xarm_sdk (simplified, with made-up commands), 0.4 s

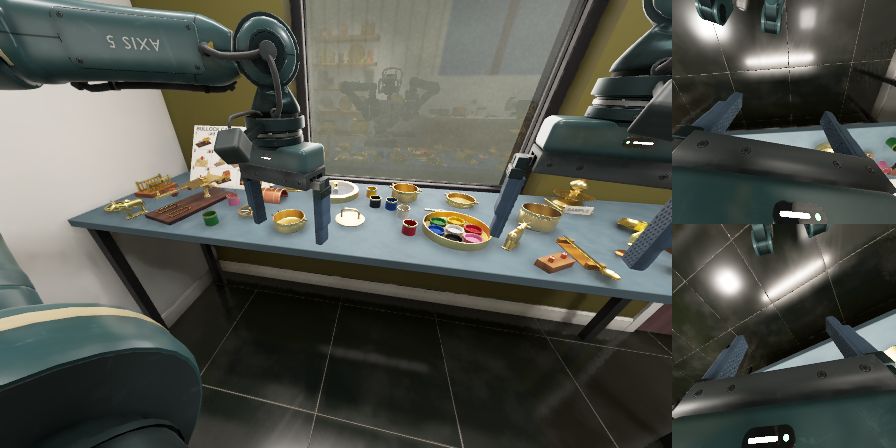R 408 -77 274, 0 0 -100, 0 100 0, 110. L 332 250 239, 0 0 -100, 0 100 0, 110. Base. Camera 107 43 415, 75 41 -51, 48 -88 0
right.set_servo_cartesian([407.7, -77.5, 273.8, 180.0, 0.1, -180.0])
right.set_gripper_position(850)
left.set_servo_cartesian([331.7, 250.1, 238.5, -180.0, 0.1, -180.0])
left.set_gripper_position(850)
base.move(0.0, 0.0, 0.0)

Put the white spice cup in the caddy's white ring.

right.set_servo_cartesian([409.1, -77.5, 273.1, 180.0, 0.0, -180.0])
left.set_servo_cartesian([332.9, 250.3, 237.9, -180.0, 0.0, -180.0])
base.move(72.6, 0.3, 1.2)
